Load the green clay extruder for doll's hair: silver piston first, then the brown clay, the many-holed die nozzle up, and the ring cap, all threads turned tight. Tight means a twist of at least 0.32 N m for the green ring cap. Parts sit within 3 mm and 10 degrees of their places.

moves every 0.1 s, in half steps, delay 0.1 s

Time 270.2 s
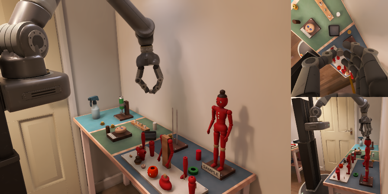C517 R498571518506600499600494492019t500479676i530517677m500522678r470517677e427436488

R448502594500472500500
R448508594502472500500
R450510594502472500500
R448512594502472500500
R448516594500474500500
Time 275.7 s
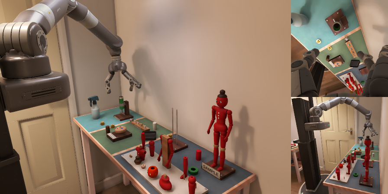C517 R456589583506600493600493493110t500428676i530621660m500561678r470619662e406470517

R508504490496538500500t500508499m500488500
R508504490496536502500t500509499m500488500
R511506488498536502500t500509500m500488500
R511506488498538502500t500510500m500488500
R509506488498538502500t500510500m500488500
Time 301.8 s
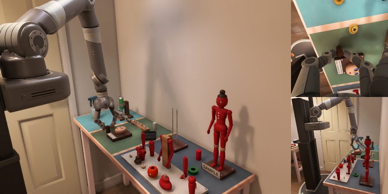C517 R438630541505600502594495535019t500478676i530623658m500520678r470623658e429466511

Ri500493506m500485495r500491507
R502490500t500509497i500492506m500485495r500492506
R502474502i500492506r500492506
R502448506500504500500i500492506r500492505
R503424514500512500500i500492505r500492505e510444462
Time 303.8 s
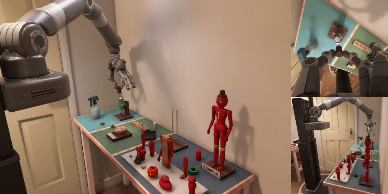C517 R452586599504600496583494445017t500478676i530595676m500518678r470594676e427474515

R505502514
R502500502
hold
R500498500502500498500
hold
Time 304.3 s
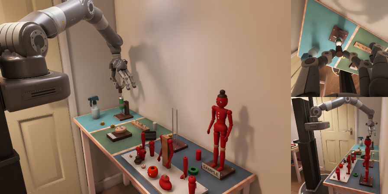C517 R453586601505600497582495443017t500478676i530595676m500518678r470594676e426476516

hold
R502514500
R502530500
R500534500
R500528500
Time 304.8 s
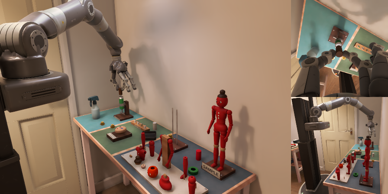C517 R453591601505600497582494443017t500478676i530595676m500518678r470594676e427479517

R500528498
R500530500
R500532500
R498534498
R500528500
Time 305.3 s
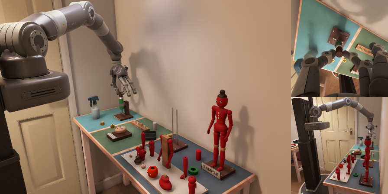C517 R453598601505600497582494443017t500478676i530595676m500519678r470594676e427483518

hold
hold
hold
R498502498t500505499m500493498
R498498498t500499500m500499500
R500496498t500499500m500501500
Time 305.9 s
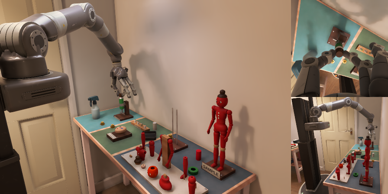C517 R453599601505600497582494443018t500478676i530595676m500519678r470594676e427483519

R500496498t500497500m500502500
R500490500t500497500m500504500
R498484502t500495500i500509496m500506500r500509496
R496474504t500497500i500517491r500519490
R492470506i500517490r500520489
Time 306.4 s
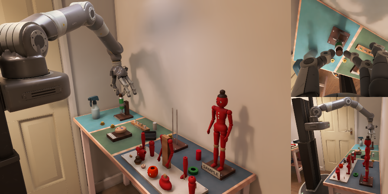C517 R453597601505600497582494443028t500473676i530599675m500524678r470598674e427481518

R481478511i500516490r500518488
R473492515i500514490r500513490
R477502513i500511491r500509492
R486510507i500507494r500506495
R494522504
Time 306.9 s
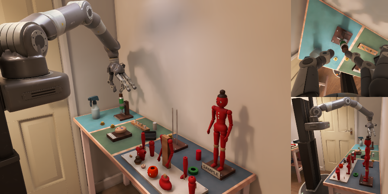C517 R448594604505600497582494443031t500472676i530621660m500526678r470622659e424482519

R500536502t500499500i500502498
R500554500i500501499
R500568500500500502500
R500552500
hold
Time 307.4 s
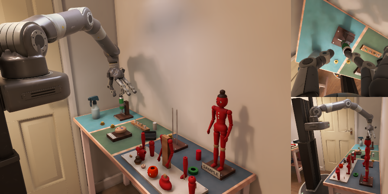C517 R448603604505600497582494443030t500471676i530624657m500525676r470624657e424490521

Rm500502503
R498526500m500503504
R498522500
R498508500m500503505
R500486498
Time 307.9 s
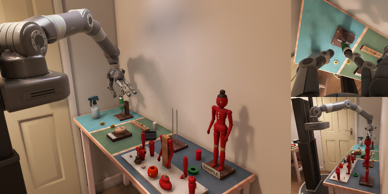C517 R448602604506600497582493443031t500471676i530624657m500525677r470624657e423489521

R502450496m500503503
R508416492m500501501
R523410473504506500500m500499498
R542432452504516496500m500498498e518408459
R559460435506524494500
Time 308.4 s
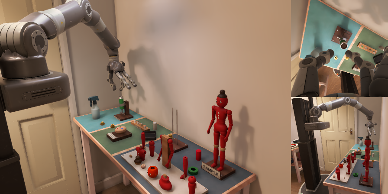C517 R451586600505600499580495440033t500471676i530624657m500527679r470624657e425471514

R565484425508530492500
R566502421508532490500
R568510421508532490500
R567516423508534490500
R567518423507534488500
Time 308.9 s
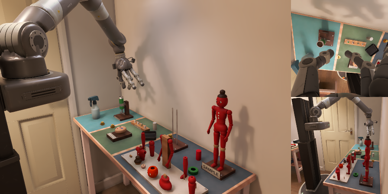C517 R469584580514599505559496419032t500471676i530624657m500526678r470624657e428455504

R565522423505532486500
R563524427505532486500
R563528427505534488500
R565530427505532486500
R563534427503532486500
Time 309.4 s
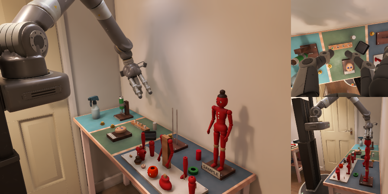C517 R487591559526596504530496405032t500471676i530624657m500526678r470624657e427453504

R561536429503534486500e497524518
R561540431501534486500e497532522
R563540431501532486500
R561544433499532484500
R559548433499532484500
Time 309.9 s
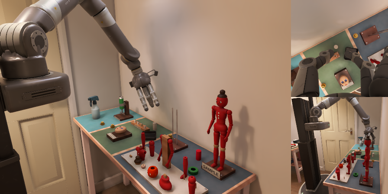C517 R505601539538592495498496400032t500471676i530624657m500526678r470624657e426462510

R557552436499532486500e486578543
R557556436497534486500e484592545
R552562444497532486500e482606543
R546564452497530486500e480616539
R531556467497526488500
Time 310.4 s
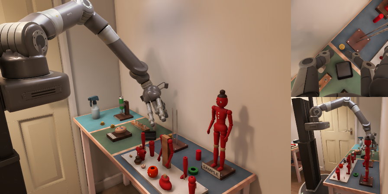C517 R521617522546587480467496406032t500471676i530624657m500526678r470624657e423488521

R515542485496518492500
R504524494498510496500
hold
hold
hold
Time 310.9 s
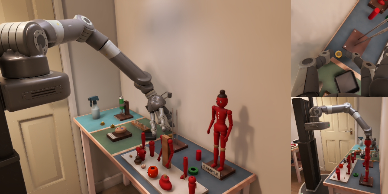C517 R524625518547584473455496411032t500471676i530624657m500526678r470624657e422498523

R500512500e492520504
R498524500
R498536500
R500542500
R500540498
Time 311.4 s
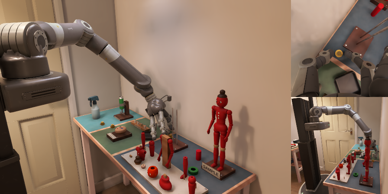C517 R524632519547584473455496411032t500471676i530624657m500526678r470624657e421505523

R500528500
R500514500
hold
hold
R500500500
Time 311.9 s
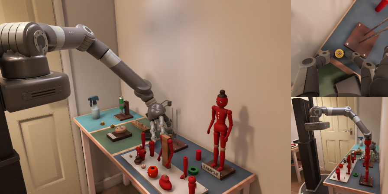C517 R524636519547584473455496411032t500471676i530624657m500526678r470624657e422509523

Rt500505500m500495500
Rt500506500m500494500
Rm500494500
Rt500506500m500494500
Rt500506500m500494500
Rt500506500m500494500
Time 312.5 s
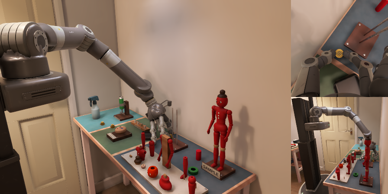C517 R524636519547584473455496411016t500479676i530624657m500518679r470624657e422509523

Rt500506500m500494500
Rt500502499m500496498
Rt500505498i500496504m500491496r500497503
Rt500507496i500493506m500487494r500493506
R500496500i500493506r500493506
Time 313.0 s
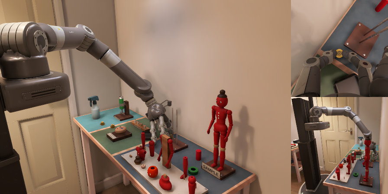C517 R524636519547584473455496411012t500481676i530622660m500516678r470622659e422509523

R500480500t500509497i500492506m500487495r500492506
R498460504500498500500i500492506r500492506
R489436512500492500500i500492506r500492506
R481416519498484500500i500492505r500492505
R473410533500474500500i500492505r500492505
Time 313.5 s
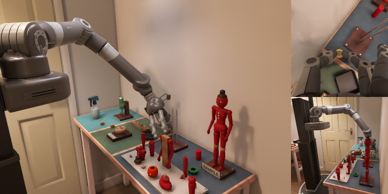C517 R522623521549584476462496408011t500481676i530610669m500516678r470610669e418496523

R464414542500466500500i500493504r500494504
R456422548498464500500i500492504r500493504
R452430554498464500500
R447438562500464500500i500494503r500497501
R445446566500464500500i500494503r500498501
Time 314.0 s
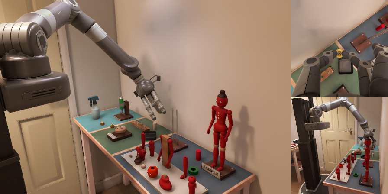C517 R510602536554584494495496400011t500481676i530599674m500516678r470600674e406473519

R443454568500464500500r500497501
R441458571500464500500
R441464571500464500500
R439470573500464500500r500496501
R439476575500464500500
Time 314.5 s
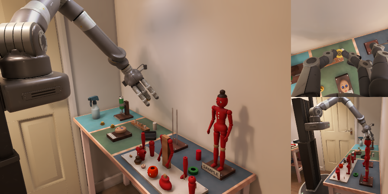C517 R493591556553584513530495405011t500481676i530595676m500516678r470597675e398461513

R439480577500462500500
R437486577502462500500
R439490577502464502500
R439496577500464502500
R439502577500462500500
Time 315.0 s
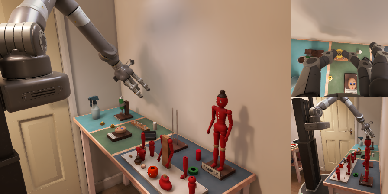C517 R475587578546584530561495421011t500481676i530595676m500516678r470594676e397456510

R439508577502462500500
R439512577502462500500
R441516575500464502500
R445520570500464502500
R458518554502470502500
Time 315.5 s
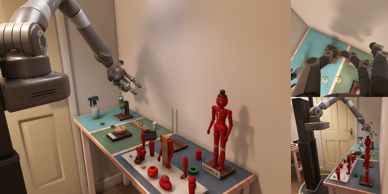C517 R459591599533584544585495447011t500481676i530595676m500516678r470594676e403459512

R472514535502478502500
R487506517
hold
hold
hold
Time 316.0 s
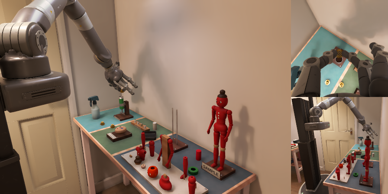C517 R454593604528584547589496455011t500481676i530595676m500516678r470594676e408461512

hold
hold
R495506488500498500500
R489512476
R489520477
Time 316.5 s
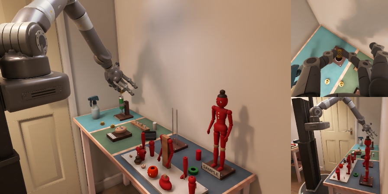C517 R454594601527584548590496456011t500481676i530595676m500516678r470594676e407460512

R493528484
R496526492
R500518496
R500510498
R500510500
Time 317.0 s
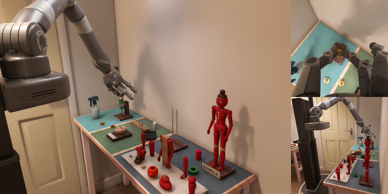C517 R453600599527584548590496456011t500482676i530595676m500516678r470594676e407463514

R500506500
hold
hold
R500504500t500504498m500494498
R500502500t500501500m500499500
R500500500t500498500m500502500
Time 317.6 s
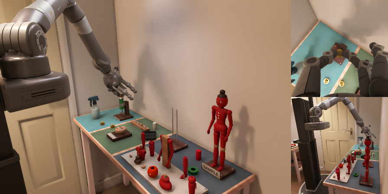C517 R452600599527584548590496456012t500481676i530595676m500516678r470594676e407463514

R500496500t500497500m500503500
R500482498t500496500m500504500
R502464496t500492500i500508496m500507500r500509496
R508446490494490502500t500492500i500517491m500509500r500519490
R515436485488478503500i500520488r500518490
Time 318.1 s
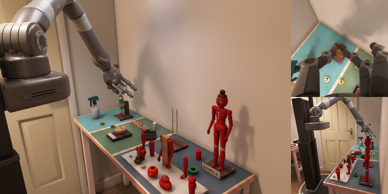C517 R453593598526585547591495459027t500474676i530602673m500524678r470602673e409457510

R521444481488472505500i500519487m500504500r500516490e602452448
R517464481488474505500i500513490r500513491e600470452
R510482490492484504500i500510492r500511492e563488471
Rr500507494
R498498500
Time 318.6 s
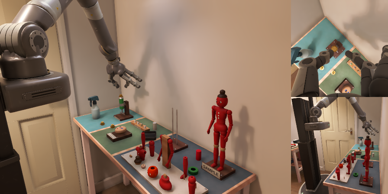C517 R456584595515589543597495475034t500471676i530623658m500528678r470623658e427450501

Ri500501499
Rr500504496
hold
Rt500497501i500499501m500503501r500503497
Rt500481505i500491507m500518504r500495504
Rt500459505i500479515m500534504r500482512
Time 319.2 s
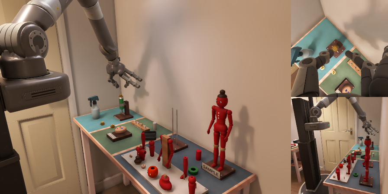C517 R456584595515589543597495475036t500469677i530624658m500529679r470621660e427450501

Rt500444499i500474517m500552500r500480513
Ri500475514m500547496r500478511
Rt500473495
Rt500486496
Rt500490497
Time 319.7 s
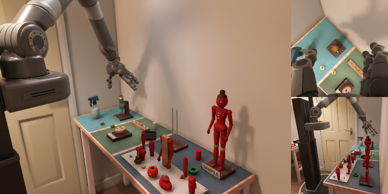C517 R456584595515589543597496475151t500414678i530592677m500588679r470591678e427450501

Rt500494498
R506500490498490500500t500506499i500491500m500492500r500491500
R515500473494476500500t500512499i500487500m500489499r500487500
R530498447494468502500i500489500m500489500r500488500
R539494424494464504500t500509499i500489499m500490499r500489499e597486432
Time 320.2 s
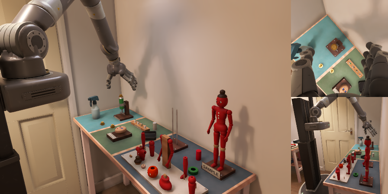C517 R458584591511590542599495487141t500417677i530580678m500580679r470580678e438449495

R546492410492464502500t500508500i500489500m500489500r500488500e589484424
R546494406492464502500t500508500i500489500m500489500r500488500e581488421
R546498404492464502500t500507500i500488500m500489500r500487500
R546498402492464502500t500507500i500488500m500489500r500488500
R548496400492464500500t500507500i500488500m500489500r500488500
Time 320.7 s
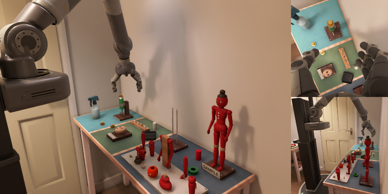C517 R470583566497593537598495521114t500427676i530564678m500565678r470562678e459445474

R548496400492464500500t500509500i500488500m500488500r500488500
R548496400490464500500t500510500i500488500m500488500r500488500
R548498400490464500500t500510500i500488500m500488500r500488500
R546496402492464498500t500511500i500488500m500488500r500488500
R546496402492464498500t500511500i500488500m500488500r500489500
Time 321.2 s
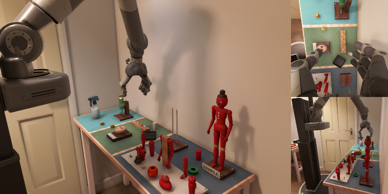C517 R483582539488595527585496553085t500439676i530546678m500547678r470545678e470445453

R546496402492464498500t500511500i500495500m500495500r500495500e523504435
R546498404492464496500t500511500i500495500m500495500r500496500e519504439
R546498404492464496500t500511500m500496500
R548498404492464496500t500512500
R550498406494464494500t500502500i500498500r500498500
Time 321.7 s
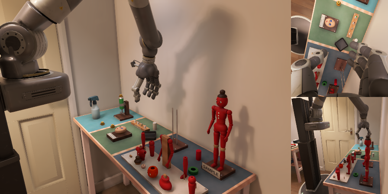C517 R496581512484597516562497579060t500454676i530537678m500537678r470536678e474445436

R550498406494466494500t500502500i500499500r500499500
R550498406494466494500t500502499
R552498406494464494500t500506499i500498500m500498500r500498500
R554498408494464494500t500501500i500500499m500499500r500501500
R556498408496466492500t500503500i500499500m500498500r500499500e500506456
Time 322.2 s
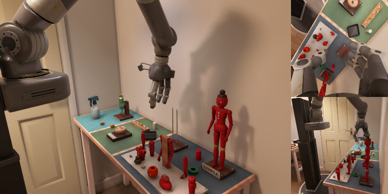C517 R510580485486599507532498595052t500460676i530535678m500535678r470535678e474445423

R556500408496466492500i500501500m500501500r500501500e500506454
R556502408496464492500r500501500e500508458
R558506412496464492500e502510460
R558516412498464492500
R554532416498466492500
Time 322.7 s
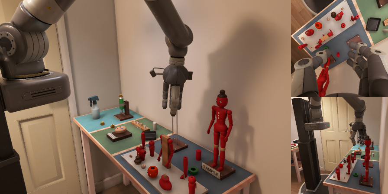C517 R526581460492600501498499600051t500461676i530535678m500536678r470536678e475448410

R549552422498466492500
R541570436500464490500
R532586451500464490500
R521596467500472492500
R513604485500486496500e538572492
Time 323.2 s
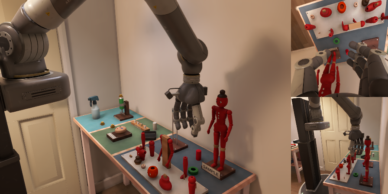C517 R537599442499600500465500594051t500461676i530535678m500536678r470536678e482462403

R506602494
R504590500
R502570502
R500548504
R498526502
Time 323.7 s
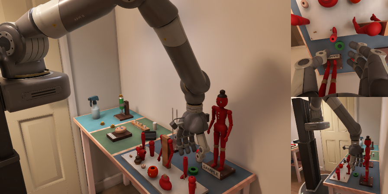C517 R539623441499600500462500592051t500461676i530535678m500536678r470536678e490478404

R498510500
hold
hold
R502510500
R504524502
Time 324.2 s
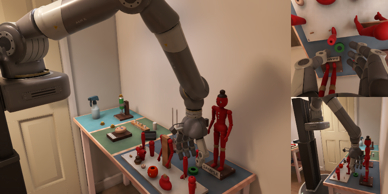C517 R539626441500600500462500593051t500461676i530535678m500536678r470536678e490479405

R502538502
R500544502
R500538500
R500526500
R500514500
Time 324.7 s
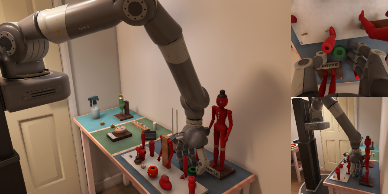C517 R539636441500600500462500593051t500461676i530535678m500536678r470536678e493487407

hold
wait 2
Rt500504500i500496500m500495500r500496500
Rt500512500i500489500m500488500r500488500
Rt500503500i500499500m500498500r500499500
Rt500502500i500498500m500497500r500498500
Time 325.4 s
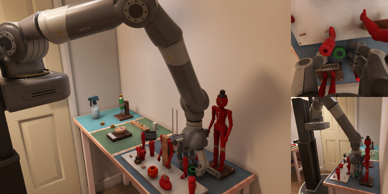C517 R539637441500600500462500593039t500467676i530530678m500529678r470530678e493487407

Rt500501500i500499500m500499500r500499500
Rt500505499i500496499m500496499r500496499
Rt500508498i500495499m500495499r500495499
Rt500501500i500495500m500499500r500495500
Rt500501499i500500501m500498499r500500501
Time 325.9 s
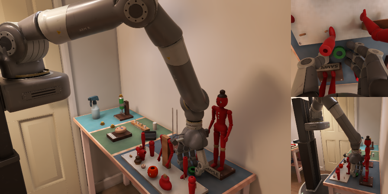C517 R539637441500600500462500593035t500470675i530527677m500528678r470527677e493487407

Rt500504499i500499500m500495499r500499500
R500496500t500507498
R500480500m500495499
R498458502i500498499m500493498r500498499
R494430508500496500500t500506499m500492498e483450487
